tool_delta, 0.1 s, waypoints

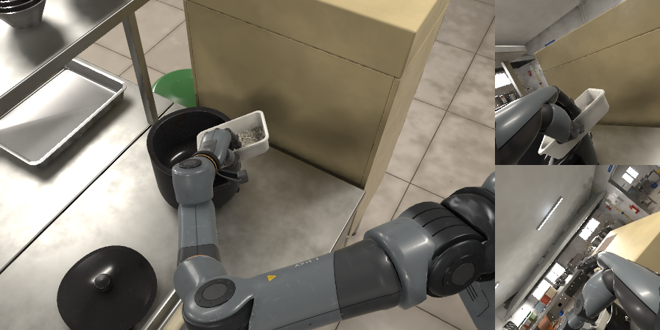R 442 469 750, -90 -6 -44, -43 -7 90, 96, tips 17 -13 122, 29 106 124, 6 107 125, -18 107 121. L -33 841 688, 34 87 36, 6 36 -93, 0, tips 17 -42 122, 25 -58 124, 6 -54 124, -13 -51 121. Camera 1120, 0 79 62, 100 1 0

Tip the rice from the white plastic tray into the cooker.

R500500500 L501500499500500500500t503474487i499515493m500511494r500504498
